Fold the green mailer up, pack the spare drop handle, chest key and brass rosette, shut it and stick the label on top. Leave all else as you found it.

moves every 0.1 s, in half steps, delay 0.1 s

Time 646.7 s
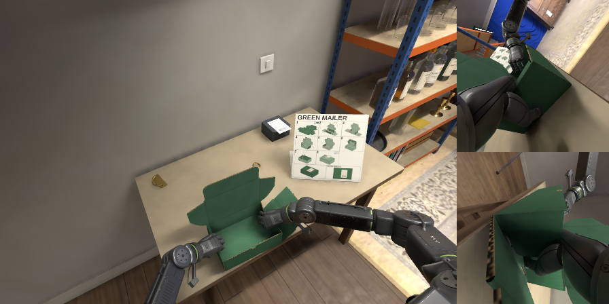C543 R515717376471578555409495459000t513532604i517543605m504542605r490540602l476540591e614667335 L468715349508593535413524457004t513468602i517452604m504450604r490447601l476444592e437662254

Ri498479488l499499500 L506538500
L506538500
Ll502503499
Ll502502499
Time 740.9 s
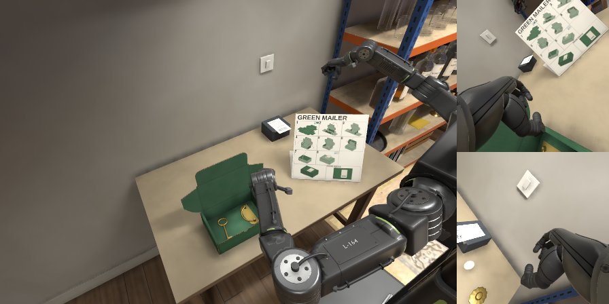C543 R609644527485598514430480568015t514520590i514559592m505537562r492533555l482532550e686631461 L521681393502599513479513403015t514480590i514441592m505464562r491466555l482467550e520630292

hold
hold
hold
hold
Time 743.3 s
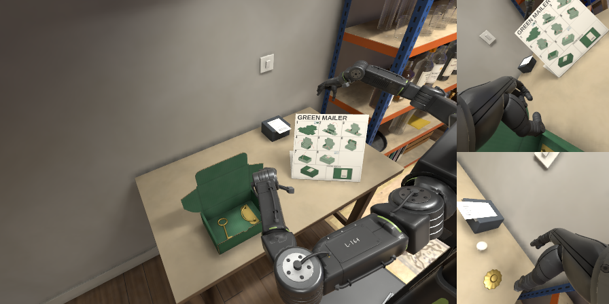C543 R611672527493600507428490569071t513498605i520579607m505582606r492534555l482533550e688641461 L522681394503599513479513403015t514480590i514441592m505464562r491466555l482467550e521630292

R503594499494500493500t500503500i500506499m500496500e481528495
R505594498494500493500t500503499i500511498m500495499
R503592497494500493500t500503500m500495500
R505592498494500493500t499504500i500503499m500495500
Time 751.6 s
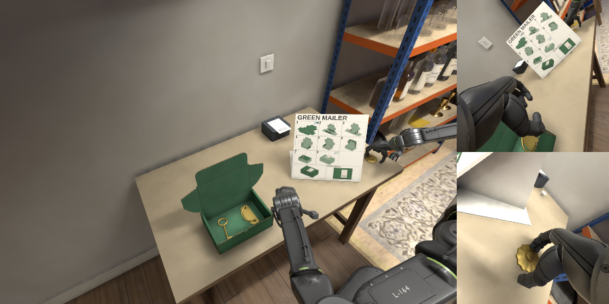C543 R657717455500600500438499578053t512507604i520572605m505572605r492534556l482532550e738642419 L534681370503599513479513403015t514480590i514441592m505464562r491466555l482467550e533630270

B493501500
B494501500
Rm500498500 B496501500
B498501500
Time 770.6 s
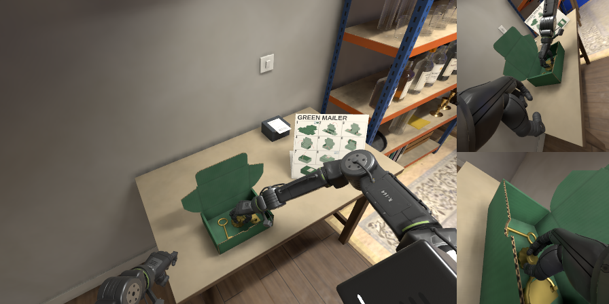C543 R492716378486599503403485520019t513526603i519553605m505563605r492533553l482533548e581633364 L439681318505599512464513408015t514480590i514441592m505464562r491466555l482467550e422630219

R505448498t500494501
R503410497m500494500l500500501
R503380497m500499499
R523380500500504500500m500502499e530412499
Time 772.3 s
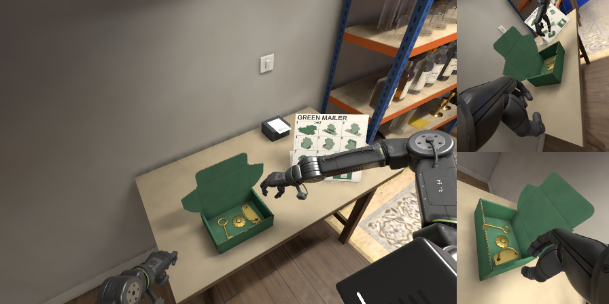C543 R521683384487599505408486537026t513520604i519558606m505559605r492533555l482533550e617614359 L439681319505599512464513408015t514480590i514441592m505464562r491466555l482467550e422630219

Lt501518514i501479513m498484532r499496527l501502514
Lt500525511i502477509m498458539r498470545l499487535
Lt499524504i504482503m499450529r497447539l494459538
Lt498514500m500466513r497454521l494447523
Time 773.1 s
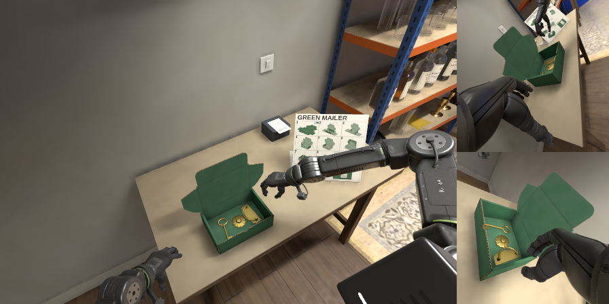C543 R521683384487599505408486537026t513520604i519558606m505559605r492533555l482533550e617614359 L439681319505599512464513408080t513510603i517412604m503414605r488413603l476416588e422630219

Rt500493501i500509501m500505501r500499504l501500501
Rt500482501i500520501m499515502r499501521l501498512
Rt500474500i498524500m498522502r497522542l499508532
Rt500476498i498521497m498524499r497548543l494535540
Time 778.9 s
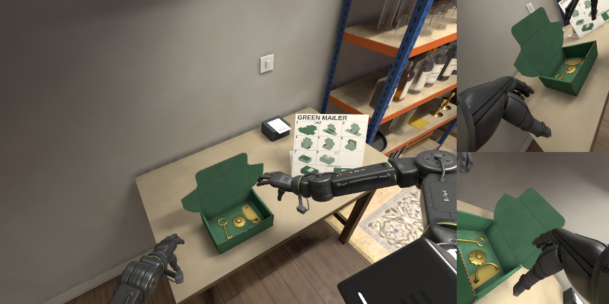C543 R519676383465589530426454549079t512494604i517584605m504585605r490586602l476586587e625630355 L444682331516598515503514401072t513501606i518417606m503416605r489418602l476417588e420634228

R491468496525522531500t500509502i500493501m500496500r500497500l500498501 L520500544500458483500r500505500l500502501
R488468498525524531500t500501500i500497500m500498500e481540504 L518502541501460481500t499497500i500503500m500505500l501504502
R487470499523524530500t500503500i500498500m500498500r500497500l500498501 L523506541498460482500t500497500i500502500m500501500r500503500l501504502
R484472498522522532500t500511501i500495501m500495500 L533514549496468483500t500486501i500508501m500503500
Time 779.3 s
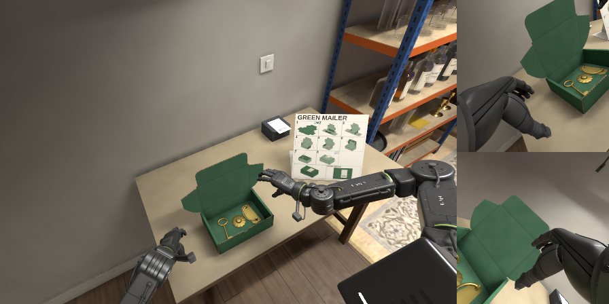C543 R517669384454574550445433549069t513500606i517580606m504582605r490583602l476583588e624638355 L447683340524595520532512406065t513500605i518421605m503422605r489423602l477421590e421640238

R479470498523522530500t500498499i500501500m500499500 L547526557491478486500t500498500i500504500m500503500e513532582
R460460504519522524500t500501500i500499500m500499500 L562540567487492489500t500493500i500504500
R436448512511522515500t500492498i500504499m500502500 L575550567485502490500t501484498i500509500m500507500
R412442518506522507500t500499500i500501500m500499500 L571558560488506493500t500501500i500501500m500501500
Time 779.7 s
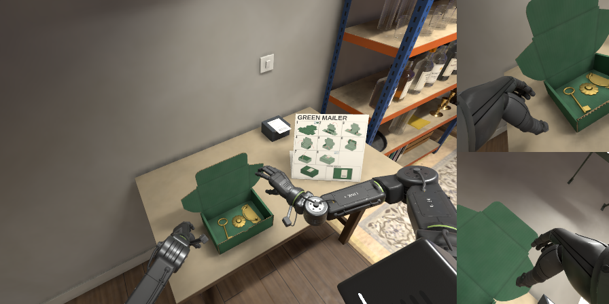C543 R513664384451560563462420547065t512502606i517580606m504580605r490581602l476582589e618644356 L454687349529594518544504410055t513493605i518426606m503425605r489425602l477423591e423644249

R396440520502522501500t500506500i500498500m500498500 L558558544491504496500t500507500i500498500m500499500
R390440520502520501500t500498499i500500499m500501500e361518515 L537546525t499512500
R394442519500518500500t500497499m500501500e367530500 L518528509
R427460513500514500500e407530492 L506516500
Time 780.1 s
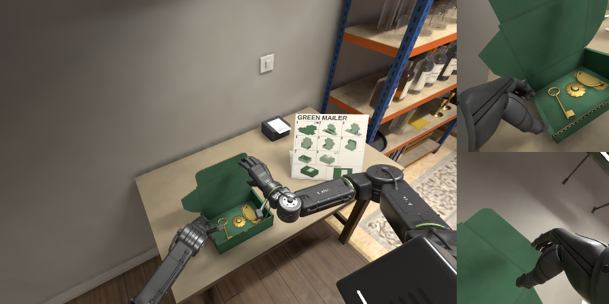C543 R496655389458557570470418549063t513503605i517579606m504579605r490581602l476582589e597646361 L465697358533594511542496409055t513494605i518427606m503426605r489425602l477423591e428650262

R460482508e448524491 L505516498
R475508516e471532487 L505516498
R471528525t500502500i500497500m500498500r500498500e474538484
R474530522502498501500t500506501i500496501r500497500l500498501
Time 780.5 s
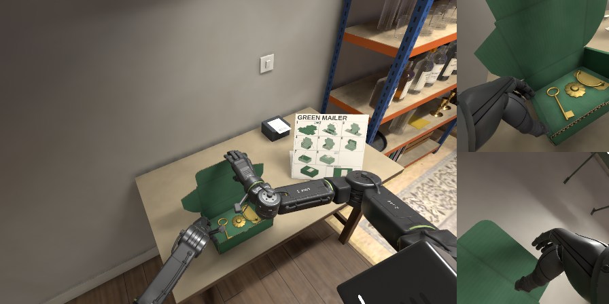C543 R485651392462558572473418551070t512498604i517581605m504580605r490581602l476582589e583652359 L465699358532594513542498409057t512496605i518426606m504426603r489425602l477423591e429651262

R485518511504498501500t500502500i500497500r500499500l500501500 Lm498499503
R498506499506500502500t500503500i500497500r500496500l500496502
R506500496505500504500t501511500i500493500m500497500r500494500l501494502e504522491 Lm498497504
R508500495507500505500t500503500i500496500m500495500r500496500l500496502e505528487 Lm498497504
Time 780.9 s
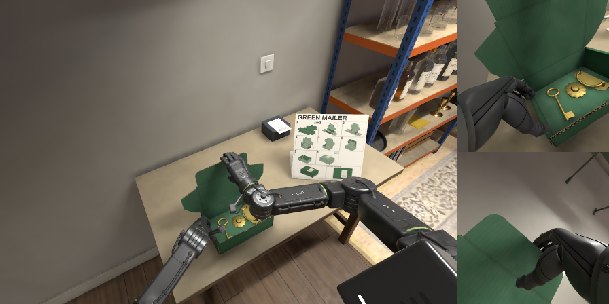C543 R482654394461556573474417549063t512502605i517577605m504579605r490579602l476581589e581654358 L465699358531594513542499409057t512496605i518426606m504427603r489425602l477423591e429651262

R506500496509500505500t500503500i500497500m500495500r500496500l500496501e506532485
R505500498520500510500m499500500r500496500l500496501e503540480
R505502498530500516500t500505500i500497500m499500500r500495500l500495500e504550474 Lm498496504
R507504494537500521500t500509499i500495500m500499500r500496500l500496500
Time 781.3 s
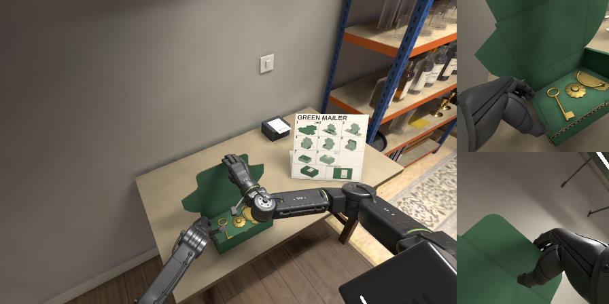C543 R483654393460550577477414544054t513507605i517573605m504574605r490573602l477574592e582659356 L465698358531594514542499409057t512496605i518426606m504427605r489425602l477423591e429651262

R508508490539500521500t500496500i500503500m501500500r500504500l500502500 Lm498495503
R508512486534500517500l500505499
R508516484525500514500t500494500i500503500m500499500r500503500l500503500e502532477
R508518484516500508500t500494500i500505500m499503500r500504500l500504498e505532476 Lm498494502
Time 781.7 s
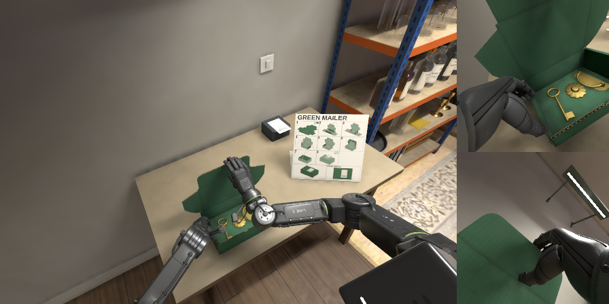C543 R484655391455527585487404524054t513507605i517574605m504575605r490574603l477575592e583666352 L465698358531594514542499409057t512496605i518426606m504427606r489425602l477423591e429651262

R510520485510500506500l500503499e507532477
R510524485507500503500t500493500i501507500m500506500r500506500l501504499e507530477
R509526487505500504500t500497500i501503500m500503500l500504499e507530477
R508530490505500504500t500495500i501504500m500505500r500505499l499506497e505528476 Lm497494502
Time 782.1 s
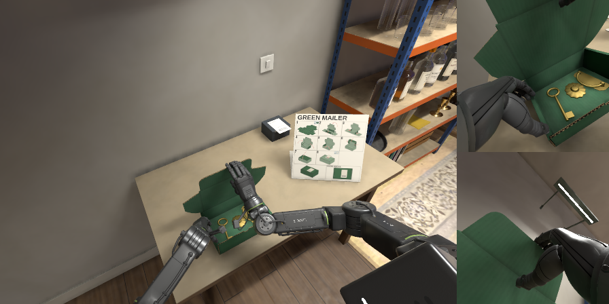C543 R486658388454518587491402516067t513501605i518582605m503578605r490581602l477579590e584671348 L465698358531594514542499409057t512496605i518426606m504426605r489425602l477423591e429651262

R505532491t500496500m500504500e503528475
R505536493504500501500t500494499i500499501m500504500r500502500l499506497e503528475
R504540495m500502500e503528475
R503550499504500501500t500495499m500501501r500499502e500526477 Lm498495502
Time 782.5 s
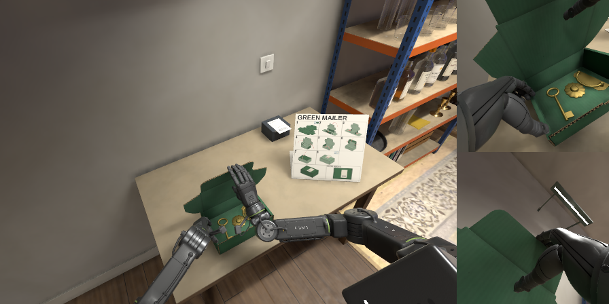C543 R487662385454513588494401511081t512495604i518597601m503591604r489594599l476587586e585676344 L466698358531594514542499409058t512496605i518426606m503425605r489425602l477423591e429651263

R501558503505500504500i500488505m501497502l500499500e495526474
R498568510507500505500t500497499i499484506r500491505l501500500e489524474
R498562510507500505500i499484506m501494502l500501500e487524472 Lm499496502
R510540497500498500500i499486505m500497501r500493503l500501500e507526471 Lm499495502
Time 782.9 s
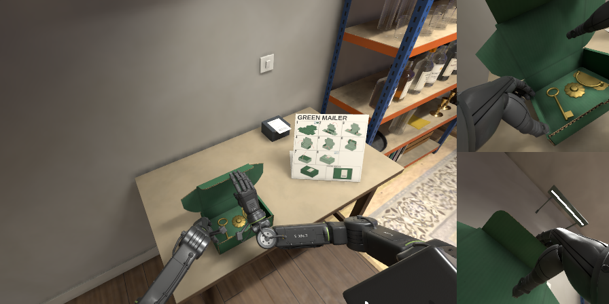C543 R488669384454509588496400508081t512490603i518595602m504592605r489594601l476587586e584680341 L466698358531594514542499409058t512496605i518426606m503425605r489425602l477423591e429651262

R529514481491498495500i500488504m499499500
R551478462481496488500i500489503r500499500
R572452453470496484500t500501500i499489502m500499499r500500499l500499501
R584450466465492480500t500501501 Lm498493502
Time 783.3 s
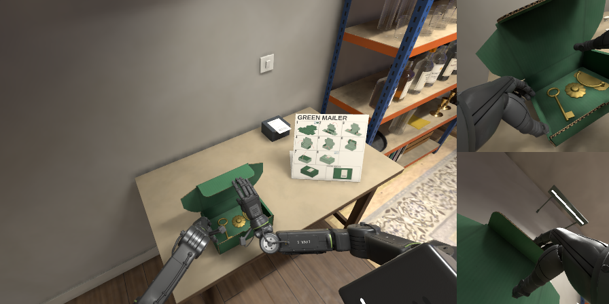C543 R491673381453512587494401511081t512490603i518584606m503589606r489587604l477588586e589683337 L465698358531594514542499409057t512496605i518426606m504426605r489425602l477423591e429651262

R588464489464488477500t500503502i499492502m500497500r500498499l500497502e611466513
R587478512464486476500i499495501m500497500l500498501e613446524
R589486526464486476500t500505501i499500500m500497500l500498501e611430528
R588490532464486476500t500503501i500505499m500499500r500495500l500496502e608418525 Lm498493502
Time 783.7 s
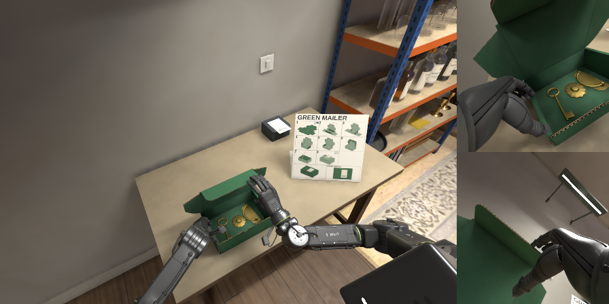C543 R508667378451540577478408533077t512492604i517577608m503586605r489586602l477584588e613675339 L465698358531594514542499409057t512496605i518426606m504426605r489425602l477423591e429651262

R588490534464486476500t500511502i500503499m500498500e605406521
R585490535464486476500t501520503i500496501m500495501e601394515 Lm497492502
R580490533466486476500t501524502i500490501m500493501l500501500
R555490523476490484500t501520500i500490500m500493500
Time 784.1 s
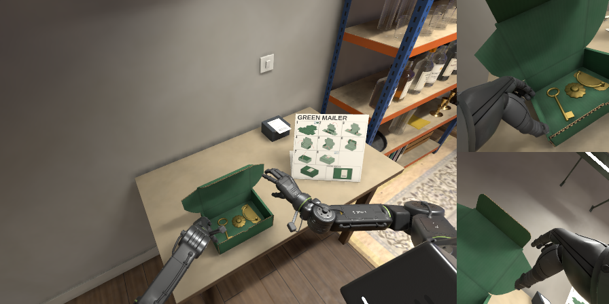C543 R521667383452560564463420547065t513503606i517578607m503584605r489581602l477581589e627662342 L465698358531594514542499409057t512496605i518426606m503426605r489425602l477423591e429651262

Rt500487497i500506497m500500499
Rt499488499i500509499m500499500
Rt499492498i500496498m500489500r500486500l500493502 Lm499492503
R499500502t500499498i500495499m500493500r500492500l500492503
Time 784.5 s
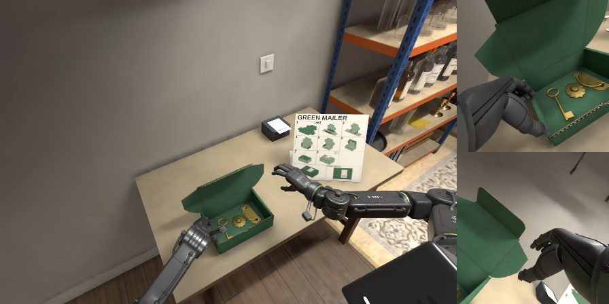C543 R528666385453569555456428553058t513507606i517577606m503579605r489581602l477582589e634652342 L466698358531594514542499409057t512496605i518426606m503426605r489425602l477423591e429651262

Rt500495499i500501499m500501500r500500499l500499501
Rt500490499i500511499m500510499r500509500l500505498 Lm499491502
R499500502m500509500r500508500
R500502504 Lm499490502
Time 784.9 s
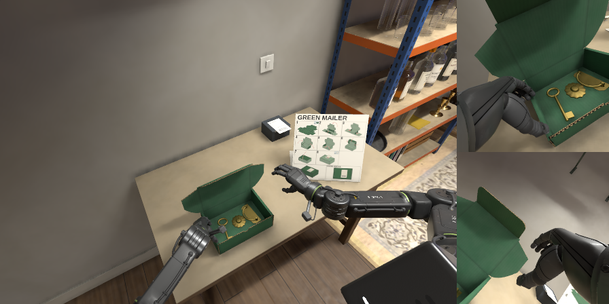C543 R528666385454569555456428553061t513503605i517577606m503576606r489577602l477578590e634652342 L465698358531594514542499409057t512496605i518426606m503426605r489425602l477423591e429651262

Rm500501500l500500501
hold
R499500502l499500500
Rl500501500
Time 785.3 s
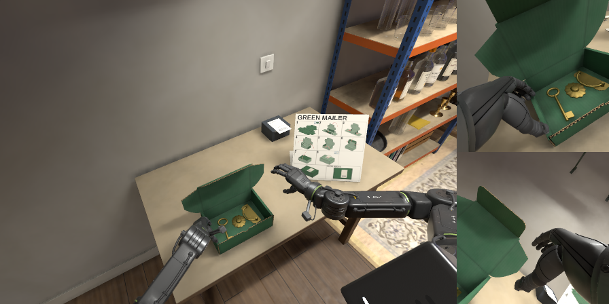C543 R528666386454569555456428553070t513498604i517581605m503581605r489581602l477581589e635653342 L465698358531594514543499409057t512496605i518426606m503426605r489425602l477423591e429651262

hold
R502502505494498498500t500501500i500499500r500499500 L505508498494504498500i500499500m499497501
R512512518481492493500 L508482490497510503500t500495500i500502500m500501500
R521520529470488489500i500498500m500499500l500499500 L517464489499518508500t501490500i500504500m500503500r500501500l500501500
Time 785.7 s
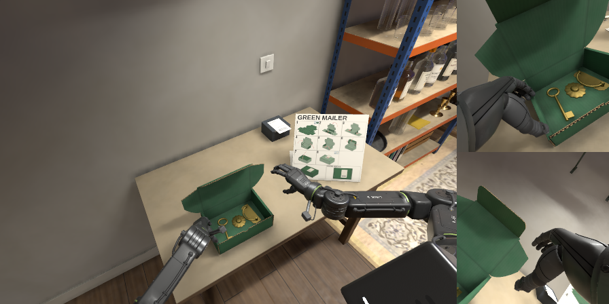C543 R528667386454570555456428554070t513498604i517581605m503581605r489581602l477581589e635652342 L466698358531594514542499409058t512496605i518426606m503425605r489425602l477423591e429651262

R529522535462484488500t500501500r500499500 L539458494504526517500t501485499i500507500m501506499
R532520534459484489500t500502500i500498500r500498500l500499501 L556466498508532523500t500503500i500499500m500501500
R531520536457484488500t500501500m500498500 L570476501510536525500r500501500
R530522539457484488500t500501500i500498500m500499500r500498500l500499501 L571482506510538525500t499509500i500497500r500501500l500501501e514494537
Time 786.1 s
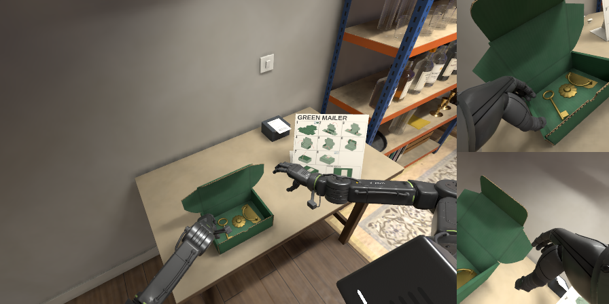C543 R532672391455582535446444563067t513500604i517579605m503580605r489579602l477580589e638644343 L471693357524596511530504405043t513485605i518431606m504429605r489425602l477424591e428649264

R528524543458482486500t500501500m500498500 L570484508510538525500r500501500e515492540
R526524544457484488500i500498500m500499500r500499500l500498501 L570484508511538526500i500499500m500501500r500501500
R520524544459484489500t500506501i500496501m500498500r500499500 L572484508511536526500t500495500i500502500m500502500r500501500
R505522549460484493500t500501500i500499500 L577490512510534523500t500494500
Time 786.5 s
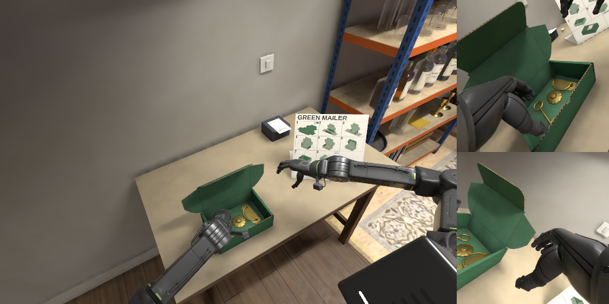C543 R538677398460591508436466568064t513501604i517577605m503578605r489578602l477579590e638637346 L483691358512598513506513401054t512494605i518427606m503427605r489426602l477425592e431647270

R483522562460484504500 L589498524509526516500t500497500i500501500m500501500
R458522576460484515500 L602506535509518510500t500504500i500497500m500497500r500498500l500498499e556522571
R442522585462486522500 L611516545507510503500t500507500m500496500r500497500e571530577
R444520573466488521500 L610522549508508501500e578532571
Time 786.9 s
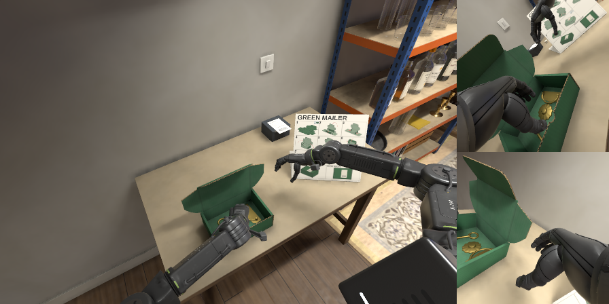C543 R536682408461590482429483568061t513502605i517576605m503577605r489577602l477578591e627639353 L498690363503598518487518402050t512491605i518428606m503428605r490427602l477425592e437649280

R462510543 L597526544507508498500l500499500e573532556
L573530532510512497500t500498500i500502500m500502500r500503500l500502501e557528537
L542534520510516497500t500494500i500501500m500502500r500503500
L513532509508518497500t500500499i500499500m500501500r500501500
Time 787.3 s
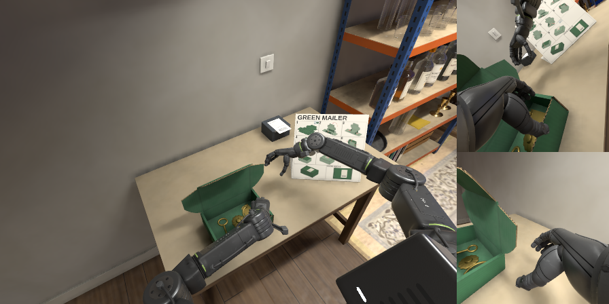C543 R529685418454582466426486566062t513502604i517576605m504577605r489577602l477578591e611645358 L515695371504598521482522404058t512496605i518426606m503425605r489425602l477423591e450653291

L498528506505518498500t500499500i500499500m500501500r500502500l500502500
R497498497500500500500 L492524503505514498500t500492500i500505500m500504500r500503500l500502500
L495520502505514498500t500498500i500502500m500503500
L496514500504512500500t500499500i500503500
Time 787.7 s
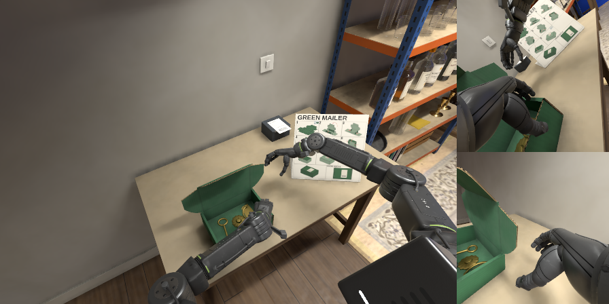C543 R529684418454582466427486567062t513502604i517576605m504577605r489577602l477578591e611645358 L517701373507597524472525407052t512492605i518427606m503428605r490428602l477427592e450655291

L496514499
L496512499498502499500
Lm501502501
Lm501503502
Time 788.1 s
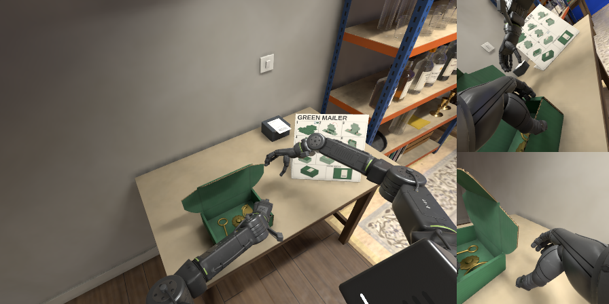C543 R529684417454582466427486566062t513502604i517576605m504577605r489577602l477578591e611645358 L517701373509596527467529410049t512491605i518429606m503428604r490430602l477428592e450656290

hold
hold
Lm500503503
R499496497 Lm500504503
R500494496
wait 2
